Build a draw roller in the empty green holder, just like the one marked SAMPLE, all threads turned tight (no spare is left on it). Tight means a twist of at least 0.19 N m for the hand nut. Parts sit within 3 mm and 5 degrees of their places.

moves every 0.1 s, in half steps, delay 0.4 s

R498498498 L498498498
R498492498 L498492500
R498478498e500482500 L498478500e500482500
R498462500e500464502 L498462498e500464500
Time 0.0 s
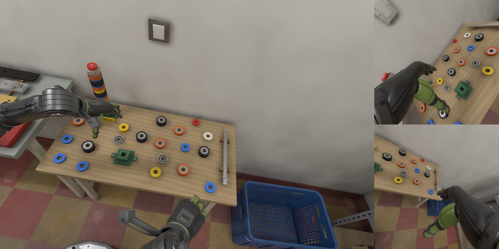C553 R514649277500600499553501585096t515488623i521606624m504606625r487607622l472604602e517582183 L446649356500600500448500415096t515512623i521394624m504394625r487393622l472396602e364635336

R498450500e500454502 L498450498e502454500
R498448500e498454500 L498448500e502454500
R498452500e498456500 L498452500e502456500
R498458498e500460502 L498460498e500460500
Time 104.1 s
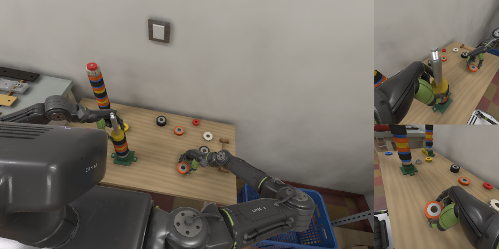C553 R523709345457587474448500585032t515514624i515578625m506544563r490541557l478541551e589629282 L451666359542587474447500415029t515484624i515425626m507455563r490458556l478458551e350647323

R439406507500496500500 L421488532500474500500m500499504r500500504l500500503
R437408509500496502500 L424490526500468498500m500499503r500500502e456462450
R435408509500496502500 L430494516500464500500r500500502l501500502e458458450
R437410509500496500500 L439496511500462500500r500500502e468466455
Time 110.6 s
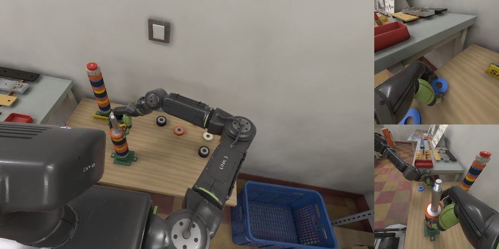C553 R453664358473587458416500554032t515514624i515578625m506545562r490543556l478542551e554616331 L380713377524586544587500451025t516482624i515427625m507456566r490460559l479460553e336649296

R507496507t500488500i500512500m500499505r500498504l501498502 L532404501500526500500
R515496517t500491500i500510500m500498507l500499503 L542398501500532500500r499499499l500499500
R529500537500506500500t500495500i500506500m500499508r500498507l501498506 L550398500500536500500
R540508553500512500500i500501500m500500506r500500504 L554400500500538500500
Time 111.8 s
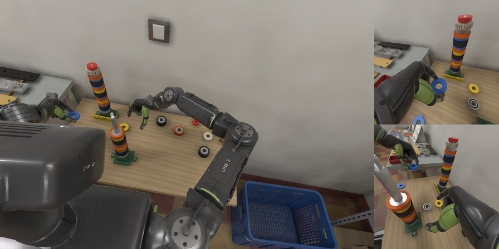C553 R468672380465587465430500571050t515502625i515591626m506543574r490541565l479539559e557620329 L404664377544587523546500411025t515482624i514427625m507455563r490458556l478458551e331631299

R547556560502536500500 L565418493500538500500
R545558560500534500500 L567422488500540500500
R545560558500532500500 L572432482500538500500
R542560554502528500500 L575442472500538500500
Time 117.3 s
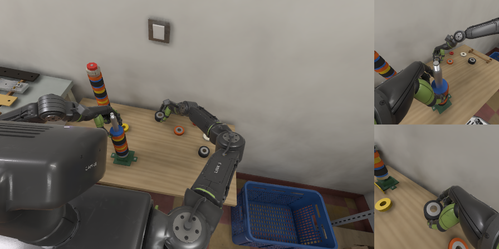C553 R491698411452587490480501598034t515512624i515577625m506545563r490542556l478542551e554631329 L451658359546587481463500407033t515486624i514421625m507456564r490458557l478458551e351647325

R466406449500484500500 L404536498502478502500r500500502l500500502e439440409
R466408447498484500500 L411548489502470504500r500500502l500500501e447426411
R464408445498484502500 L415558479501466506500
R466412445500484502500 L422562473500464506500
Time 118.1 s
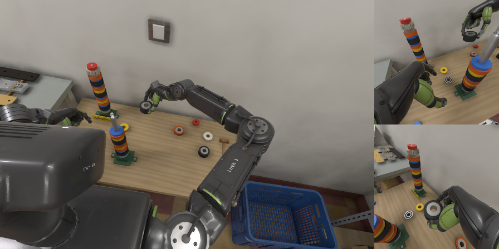C553 R476659390455587480460500592034t515512624i515577625m506545563r490542556l478542551e563606324 L416670362546588494487500401046t515496624i515411625m507457574r490460566l479461559e328626295

R456430430500484502500e490462495 L430568474500468506500
R454444426498484502500e488466497 L434568476500470506500
R457462432498488500500 L443560483500476504500
R463478441500490500500 L455548488500484504500
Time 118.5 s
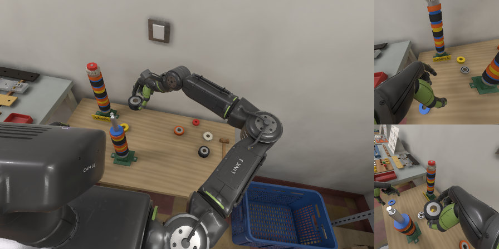C553 R468640378458587475449500586034t515512624i515577625m506545563r490542556l478542551e562598323 L400685356543590506514500401046t515496624i515411625m507457574r490460566l479461559e326613286

R473492458 L469534491500490502500
R486498473500496502500 L482520495500494502500
R495500486
L500500500
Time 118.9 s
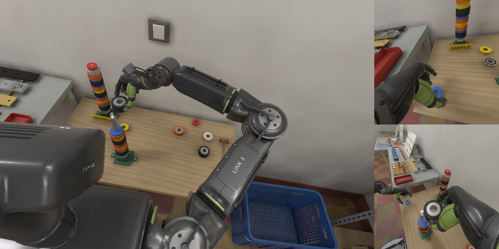C553 R458628364460587470440500580034t515512624i515577625m506545563r490542556l478542551e560590322 L385699353538591514535500406046t515496624i515411625m507457574r490460566l479461559e326612285

hold
hold
hold
hold
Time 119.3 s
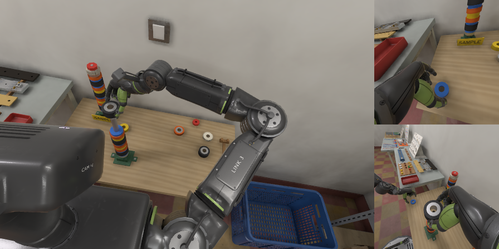C553 R454627357461587469438500578034t515512624i515577625m506545563r490542556l478542551e559588322 L380705352536592516540500408046t515496624i515411625m507457574r490460566l479461559e326613286

hold
R504498498
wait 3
R498502502 L500506498t500495500i500505500
R496508506 L500516498
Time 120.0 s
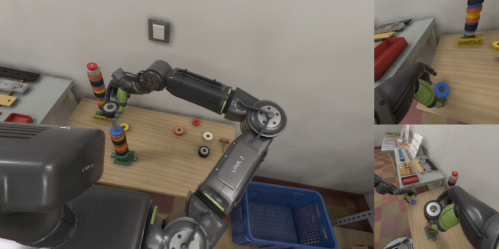C553 R454628357461587469437500578034t515512624i515577625m506545563r490542556l478542551e559589322 L380705352536592516540500408046t515496624i515411625m507457574r490460566l479461559e326613286

R496520506500496500500 L502530498t500495500i500505500
R500530502500492500500 L502536498t500496500i500505500
R502540500500490500500 L502530498500500500500t500496500i500505500
R502546500502486500500 L502518498t500496500i500505500
R500560498500482500500e493542517 L502508498t500496500i500505500
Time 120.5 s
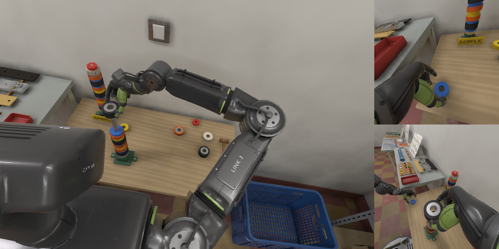C553 R453629358461587469437500578034t515512624i515577625m506545563r490542556l478542551e558589323 L380707352536592516540500408041t515492624i515415625m507457574r490460566l479461559e326615286

R498572498500478500500e490550519 Lt500496500i500505500
R498572500500480500500e488556519 Li500505500
R500562500500484500500e489548515 Lt500496500i500505500
R502542500500488500500e491530509 Lt500495500i500505500
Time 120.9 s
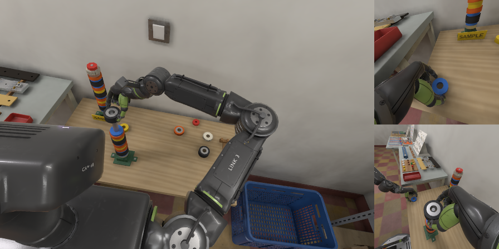C553 R453637359464587466431500573034t515512624i515577625m506545563r490542556l478542551e558596326 L380713352536592516540500408034t515488624i515421625m507457574r490460566l479461559e326621287

R500524498e498520504 Li500506500
R500510496502498500500e498508502 Li500504499
Lt500492499i501510498m500500498r500500498l500500499
R502498498 Lt500486498i501515497m500500497r500500497l501500497
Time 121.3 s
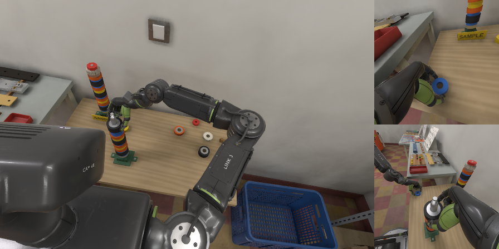C553 R453653359469587461422500562034t515512624i515577626m506545563r490542556l478542551e556607329 L380713352536592516540500408030t515485624i515424626m507457574r490460566l479461559e326621287

Lt500486498m500500497
Lt500485497i501515497m500500497r500500497l501499497
Li502515497m500500497r500500497
Lm500500497l500500498
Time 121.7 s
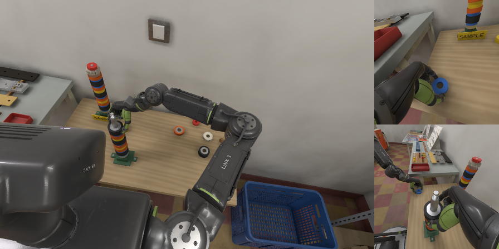C553 R453656359470587460420500560034t515512624i515577626m506545563r490542556l478542551e555609330 L380713352536592516540500408027t516484624i515425625m507457573r490460566l478461559e326621287

Lm500500497r500500497l500500498
hold
Lt500485498m500500497r500499497l500499498
hold
hold
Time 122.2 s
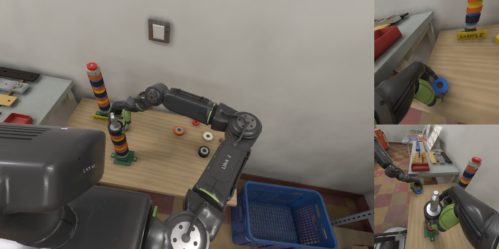C553 R453656359470587460420500560034t515512624i515577626m506545563r490542556l478542551e555609330 L380714352536592516540500408026t516483624i515427625m507457568r490460561l479460555e326621287

Rt501508500i501492499 L502488498m500499498r500499498l500499498
Rt500501500i500499500 L504470500500502500500
Rt500498500i500502500 L510444505500506500500
R504498498t500496500i500504500 L520422506500510500500m500499499r500498499
R509498507t500490500i500512500m500499503r500499502l500499501 L529408508500514500500
R520498520500502500500t500490500i500513500m500499506l500498504 L537402515500516500500
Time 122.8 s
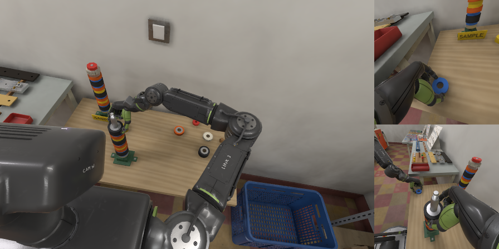C553 R453656359470587460420500560034t515512624i515577626m506545563r490542556l478542551e555609330 L380713352536592516540500408026t515483624i515427625m507456564r490459557l478459552e326620287

R539504537500506500500t500495500i500509500r500499506l500499503 L543402518500518500500
R558516551500512500500m500500506r500499504l501499505 L549402518500520500500
R572530556500518500500t500502500m500500505l501499504 L551404520500520500500
R580542555500524500500i500499500m500499505r500500502l501499504e534520477 L552406520500520498500e502492504
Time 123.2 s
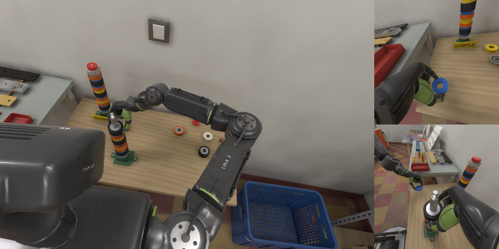C553 R453656359470587460420500560042t515507624i515582626m506545564r490542557l478541551e555609330 L384698353537592513533500406027t515483624i515427625m507455562r490457556l478458551e326610285

R582552551502528500500t500501500r500500502l500500502 L554408521500522498500
R580558547502530500500r500500502l500500502 L554408521500522500500
R579562543500530500500r500500502l500500501 L552410520500520500500
R577562540500530500500r500500502e526522476 L551414518500520498500e515644565
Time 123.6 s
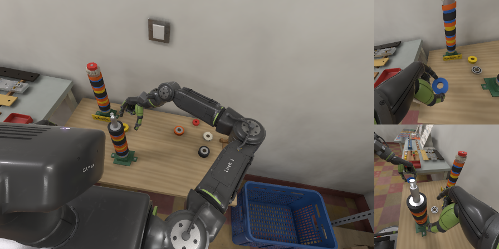C553 R464660370467587462425500566051t515502624i515591626m506544571r490540562l479539557e560614327 L394677357538592508520500402027t515483624i515427625m507455562r490457556l478458551e327603284

R577564538500532500500e522520478 L553416516500522498500
R577564540500532500500e518524479 L557416517500522500500
R579566541500530500500e514528481 L563418513500522502500
R579564541502530500500e507528489 L569416510500522500500
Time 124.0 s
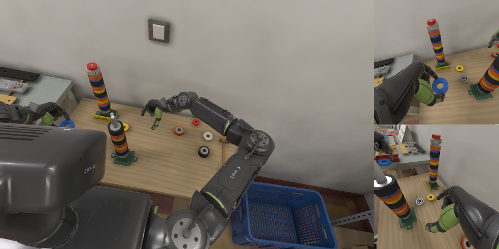C553 R482673380460587471441500581049t515503624i515591626m506543574r490540564l479539560e567619321 L405658362538592502504500400027t515483624i515427625m507455562r490457556l478458551e326616289

R575566538502528500500 L578422504500524500500
R571566536500526500500 L585434497500524500500
R561560533500522500500 L589454487502520500500
R548550528500516500500 L590474477502518500500
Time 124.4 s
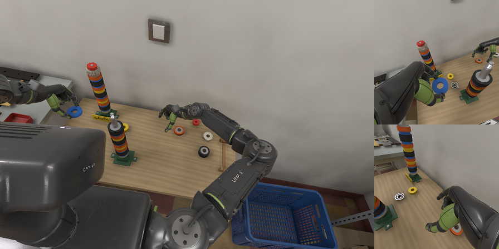C553 R498687390454587480461501592049t515503624i515591626m506543574r490540566l479539560e571625316 L417640365539592495488500401027t515483624i515427625m507455562r490457556l478458551e337636312

R531534519502510498500 L581494471500514498500
R517520509502506498500 L567506471500510498500
R508508505 L544510478t502485497
R502500500500502500500 L525506484500502498500
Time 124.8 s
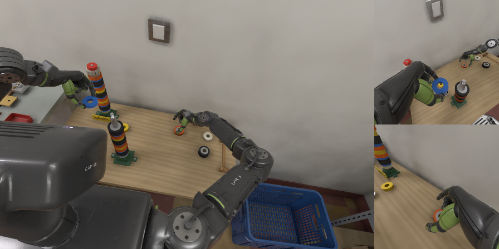C553 R513702398451586489479501598049t515503624i515591626m506543574r490540566l479539560e571633315 L435626364537592489471500404027t515483624i515427625m507455562r490457556l478458551e354633334

R498498498 L511504491
hold
L498498498
hold
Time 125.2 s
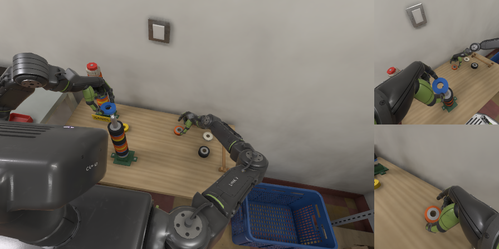C553 R518708402451587492484500599049t515503624i515591626m506543574r490540566l479539560e569637315 L450627359536592486464500407027t515483624i515427625m507455562r490457556l478458551e365633342

hold
hold
R498496500 L498498498
R496496500 L496500498
hold
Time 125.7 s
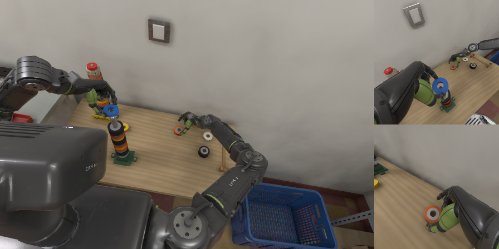C553 R518708402451587492485500599049t515503624i515591626m506543574r490540566l479539560e569637315 L451628358537592486463500407027t515483624i515426625m507455562r490457556l478458551e366633342

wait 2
R500504498t500505500i500496500 L498508498500500502500
R500514498 L498518500
R498526498t500505500 L498530500500496500500
R498532498t500504500i500496500 L498538498500494500500
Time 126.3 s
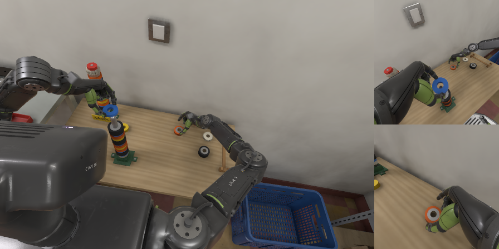C553 R518707402451587492485500599049t515503624i515591626m506543574r490540566l479539560e569637315 L451628358537592486463500407027t515483624i515426625m507455562r490457556l478458551e365634342

R500528498t500504500 L498544498500492500500
R500516498t500504500i500496500 L500548498500492500500
Rt500504500i500496500 L500554496502492500500
Rt500504500i500496500 L498554496502492500500
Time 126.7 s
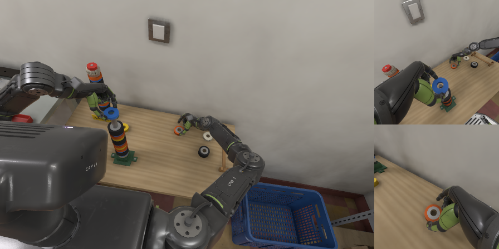C553 R518712402451587492485500599042t515508624i515587626m506543574r490540566l479539560e568639315 L451633358536592486465500406027t515483624i515426625m507455562r490457556l478458551e364636340

Ri500496500 L498540496
R500498498t500499500i500495500 L498524498500498500500
Rt500502500i500497500 L500510498
Rt501509499i501492499m500500498r500500498l500500498 L500502498
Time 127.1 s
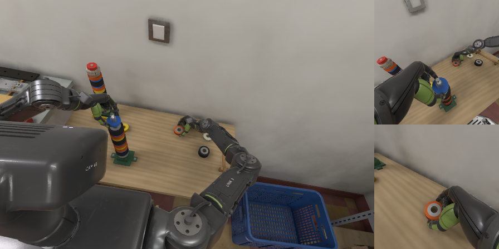C553 R518715401451587492485500599035t515512624i515581626m506543574r490540566l479539560e566643315 L451644358537592489470500404027t515483624i515426625m507455562r490457556l478458551e362642337

Rt501515498i501488498m500500497r500500497l501500497
Rt501515498i501488498m500500497
Rt500517498i501485498m500500497r500500497l501501497 L498498498
Rm500500497r500500497
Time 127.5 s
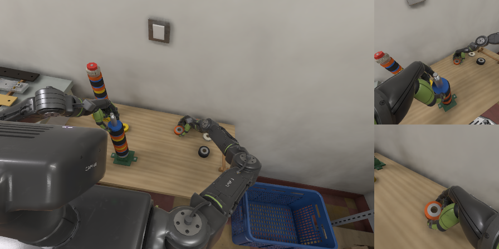C553 R518715402451587492485500599034t515512624i515579626m506543574r490540566l479539560e566643315 L451649358537592489472500404027t515483624i515426625m507455562r490457556l478458551e361646334

Rm500500497l500500498
Rt501515498m500500497r500500497l500500498
hold
Rm500500497r500501497l500501498
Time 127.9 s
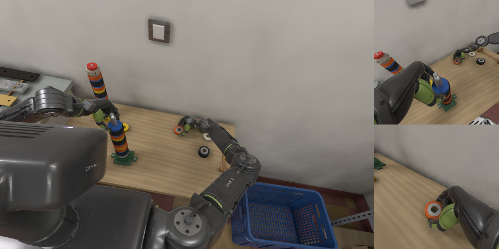C553 R518715401451587492485500599032t515514624i515578625m506543570r490540562l479540556e566643315 L451649358537592489472500404027t515483624i515426625m507455562r490457556l478458551e361646334

hold
Rm500500497l500501498
R498496498m500501498r499501499 Lt501489498i501511498
R498486498 Lt500496500i500504500
R498472496500498500500e508478503 Lt500501500i500499500
R491448491500496500500m500501499r500502499l500501499 Lt500503500i500497500
R483428489500494500500 L496498498t500505500i500495500
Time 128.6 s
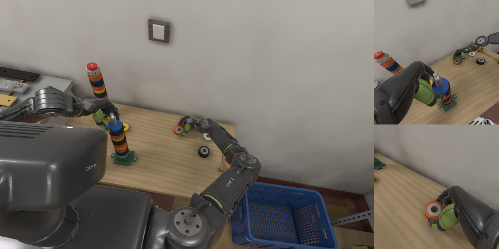C553 R518715401451587492485500599031t515514624i515579625m506543565r490541557l478541552e566643315 L450649358537592489472500404027t515483624i515426625m507455562r490457556l478458551e360646334

R472414480500492500500 L486496501t500511500i500488500m500501505r500502504l500501504
R462408473500490500500 L473494506t500507500i500490500m500502507l500501503
R456408468500488500500e516440497 L453494516i500494500m500501508r500502507l501502506
R453412466500486500500e510442501 L438498525498502498500i500499500m500500506r500501504l500500503
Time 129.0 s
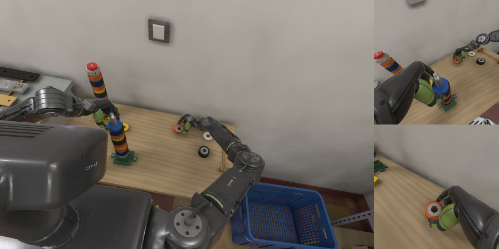C553 R517710401451587492484500599032t515514624i515579625m506545563r490542556l478541551e568638315 L451649358537592489472500404030t515485624i515424625m507455562r490457556l478458551e360646334

R449412466500486500500 L443506531498502496500m500500505r500500504l500500503
R447414463500486500500 L461520535498504496500r500500502l500500502
R447416463498486500500 L485546537499504494500r500500502
R447418463498486500500 L503570538499504492500r500500502
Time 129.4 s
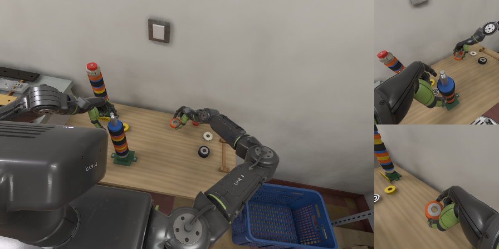C553 R510691396451587489477500597032t515514624i515579625m506545563r490543556l478542551e573626314 L445649360537592489472500404042t515493624i515413625m507457569r490459560l478460554e355645330

R445418461500484500500 L511590535499504494500l500500501
R445418461500484502500e494460503 L512600529500504494500r500501501
R445418461500486502500 L512604523500504494500
R445418459500486500500 L510606521498504496500l501501501
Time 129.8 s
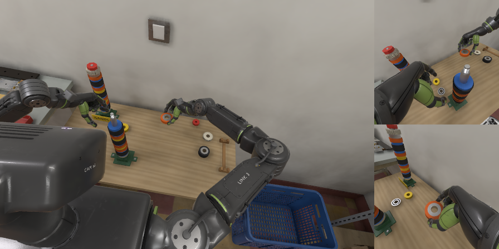C553 R499673388453587484467500594032t515514624i515579625m506545563r490543556l478542551e574615314 L437654368540591487469499405043t515493624i515413626m507457574r490459564l478460558e348646322

R443422457500486500500 L506608521498504496500
R441424459500486500500 L504604520500502496500
R437426457500486500500e473458516 L503590518
R434432452500484500500e468458517 L501572514500500498500
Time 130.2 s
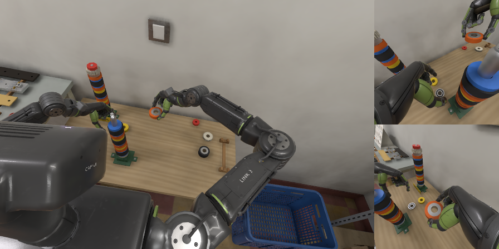C553 R487655381455587479457500590032t515514624i515579625m506545563r490543556l478542551e573606314 L439675375544589484466500406043t515493624i515413626m507457574r490460566l478460559e350655317

R432440450500486500500e466464519 L499550510
R430452450498486500500e464468519 L498530506
R436468455500488502500 L500512502
R447484461500492502500 L500502498
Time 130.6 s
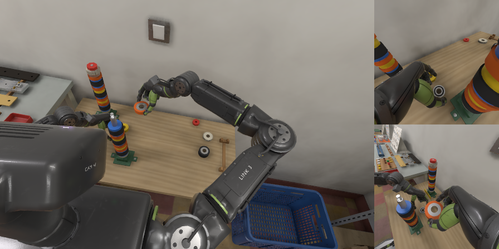C553 R474639372458587474448500585032t515514624i515579625m506545563r490543556l478542551e568598317 L440697380545587482464499407043t515493624i515413626m507457574r490460566l479461560e354663314

R464494471
R479500482500496500500t500515498
R493500491 L500498498500502500500
hold
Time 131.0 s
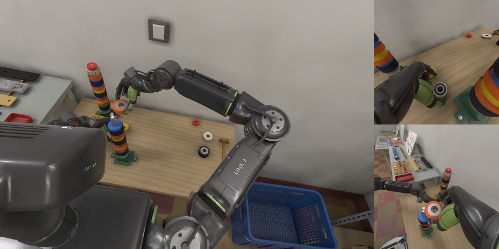C553 R459629362461587470440500580032t515514624i515579625m506545563r490543556l478542551e561591321 L440705382546587481463500407043t515493624i515413626m507457574r490460566l479461560e355666313

hold
hold
hold
hold
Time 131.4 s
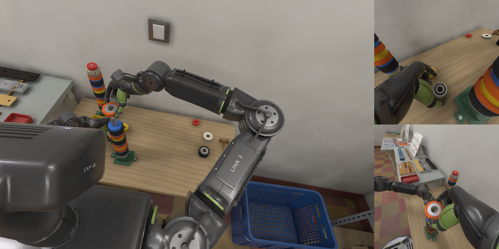C553 R453629358461587469437500578032t515514624i515579625m506545563r490543556l478542551e558589323 L440705382546587481463500407043t515493624i515413626m507457574r490460566l479461560e355665313

L502496498
R504498496 L504496498
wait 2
R500498498
hold
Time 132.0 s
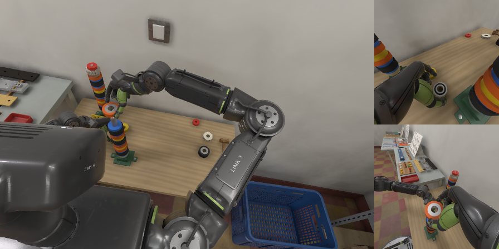C553 R454629358461587469437500578032t514514624i515579625m506545563r490543556l478542551e558589323 L440705382546587481463500407043t515493624i515413626m507457574r490460566l479461560e355665313

R498502498 L500502500t500495500i500504500
R496508498 L500510500
R496518498500502500500 L502520498t500495500i500504500
R498528498500508500500 L500532498t500496500i500505500
R500536498500512500500 L500532498t499496500i500505500
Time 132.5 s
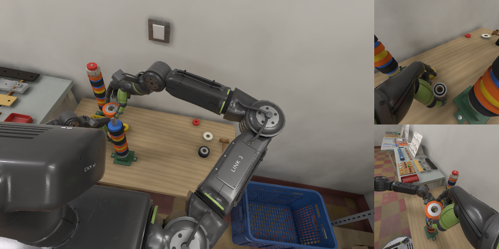C553 R454629358461587469437500578032t514514624i515579625m506545563r490543556l478542551e558590323 L440705382546587481463500407042t515493624i515413626m507457574r490460566l479461560e356665313

R502540496502512500500e502492496 L502522498i500505500
R502546496502514500500e498490498 L502510498t500497500i500505500
R502550498500514500500e496494502 L500504498t500496500i500505500
R502546496500512500500e494500503 Li500506500
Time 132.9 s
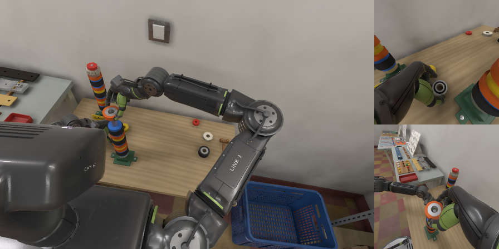C553 R453634358460587470440500580032t514514624i515579625m506545563r490543556l478542551e558590323 L440711382546587481463499407033t515487624i515420626m507457574r490460566l479461560e357667313

R502530496500508500500e494500503 Lt500501500i500506500
R500516496 Lt500497500i500504499
Lt501490499i501509498m500500498r500499498l500499498
Lt502483498i502512497m500500497r500500497l500500497
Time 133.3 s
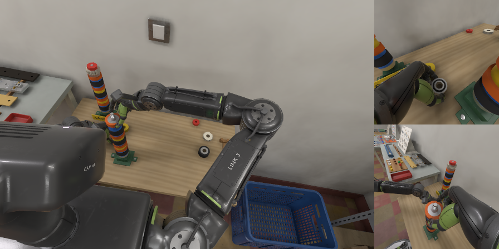C553 R453645358457587474448500586032t514514624i515579625m506545563r490543556l478542551e557589323 L440713382546587481463500407028t515484624i515425626m507457574r490460566l479461560e357668312

Lt501484497i502513497m500500497l501500497
Lt501484497i502514497m500500497r500500497l501500498
Lm500500497r500500497l501499498
Li501515497m500500497l500500498
